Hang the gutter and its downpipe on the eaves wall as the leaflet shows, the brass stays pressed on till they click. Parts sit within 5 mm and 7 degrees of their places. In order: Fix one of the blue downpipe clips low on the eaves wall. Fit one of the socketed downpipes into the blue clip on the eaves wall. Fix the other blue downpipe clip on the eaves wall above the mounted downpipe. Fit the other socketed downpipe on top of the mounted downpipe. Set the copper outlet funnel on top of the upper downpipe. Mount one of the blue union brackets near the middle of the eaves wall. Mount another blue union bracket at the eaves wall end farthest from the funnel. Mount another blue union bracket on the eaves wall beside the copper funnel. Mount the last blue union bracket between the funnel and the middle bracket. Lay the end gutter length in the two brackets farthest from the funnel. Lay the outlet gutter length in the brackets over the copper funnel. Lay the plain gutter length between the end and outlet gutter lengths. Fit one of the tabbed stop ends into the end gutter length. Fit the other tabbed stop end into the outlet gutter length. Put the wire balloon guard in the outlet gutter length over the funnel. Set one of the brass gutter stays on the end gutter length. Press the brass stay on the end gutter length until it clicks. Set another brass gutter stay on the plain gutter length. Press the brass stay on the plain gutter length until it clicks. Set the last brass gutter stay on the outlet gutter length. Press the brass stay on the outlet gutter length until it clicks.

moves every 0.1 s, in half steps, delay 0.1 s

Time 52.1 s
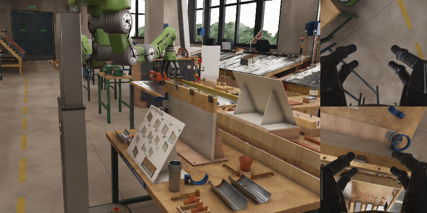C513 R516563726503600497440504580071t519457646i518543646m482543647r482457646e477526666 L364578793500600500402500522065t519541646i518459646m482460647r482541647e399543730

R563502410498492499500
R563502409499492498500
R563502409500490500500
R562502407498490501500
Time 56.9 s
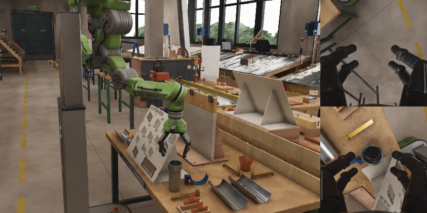C513 R516621555500600499401501513071t519457646i518543646m482543647r482457646e459552606 L364578793500600500402500522065t519541646i518459646m482460647r482541647e399543730

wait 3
R500500500
hold
hold
R502516501
R507532502502500501500
R507542502
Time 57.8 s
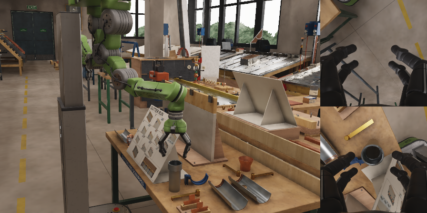C513 R516623555500600499401500514071t519457646i518543646m482543647r482457646e459552606 L363578793500600500402500522065t519541646i518459646m482460647r482541647e399543730

R504548501
R502540499
R500528500
R498514501
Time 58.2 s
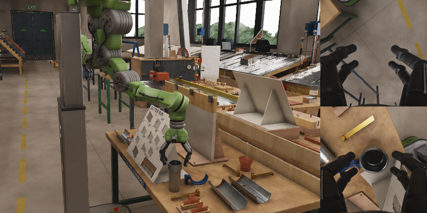C513 R517632555500600500401499514071t519457646i518543646m482543647r482457646e461555605 L364578793500600500402500522065t519541646i518459646m482460647r482541647e399543730

hold
hold
hold
Rt500503500i500497500m500497500r500503500
